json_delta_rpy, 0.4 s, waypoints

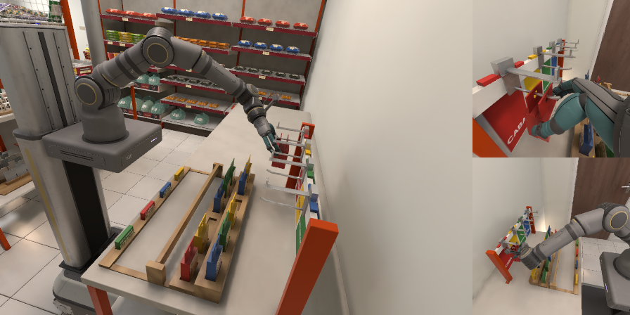R 667 57 999, 71 0 -71, 0 -100 0, 62, tips 13 2 105, 18 77 105, 3 76 105. Base. Camera 650 -632 1313, -15 86 -48, 97 23 11

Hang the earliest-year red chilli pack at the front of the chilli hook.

{"arm": {"position": {"x": -56.7, "y": -44.1, "z": 8.1}, "grip": 0.77, "thumb": {"thumb_x": 0.0, "thumb_y": 0.4, "thumb_z": 0.0}, "index": {"index_x": 0.0, "index_y": 0.2, "index_z": 0.0}, "middle": {"middle_x": 0.1, "middle_y": -0.4, "middle_z": 0.0}}, "base": {"forward": 0.0, "left": -0.1, "turn_left": 0.0}}
